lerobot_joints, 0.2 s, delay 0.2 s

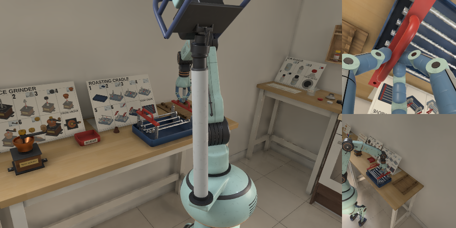R joints 46 10 102 3 60 -117, 307 -332 1096, -1 -6 -100, 36 93 -6, 6, tips 0 -19 147, 6 4 146, -5 3 147. Torso joints 281. Base. Camera -364 913 1604, 47 -79 -39, -84 -54 6
{"j1.pos": 46.3, "j2.pos": 10.5, "j3.pos": 102.4, "j4.pos": 3.0, "j5.pos": 60.0, "j6.pos": -116.6, "grip.pos": 4, "thumb_x.pos": 0.0, "thumb_y.pos": -19.3, "thumb_z.pos": 146.6, "index_x.pos": 6.4, "index_y.pos": 3.6, "index_z.pos": 146.0, "middle_x.pos": -4.9, "middle_y.pos": 3.4, "middle_z.pos": 146.5, "t1.pos": 280.9, "forward.pos": 0.0, "left.pos": 0.0, "turn_left.pos": 0.0}

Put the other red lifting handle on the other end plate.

{"j1.pos": 44.7, "j2.pos": 11.1, "j3.pos": 104.5, "j4.pos": 0.9, "j5.pos": 56.5, "j6.pos": -113.5, "grip.pos": 0, "thumb_x.pos": 0.0, "thumb_y.pos": -7.6, "thumb_z.pos": 140.9, "index_x.pos": -6.5, "index_y.pos": -3.4, "index_z.pos": 137.2, "middle_x.pos": 8.9, "middle_y.pos": -4.7, "middle_z.pos": 136.7, "t1.pos": 280.9, "forward.pos": 0.0, "left.pos": -0.2, "turn_left.pos": 0.0}
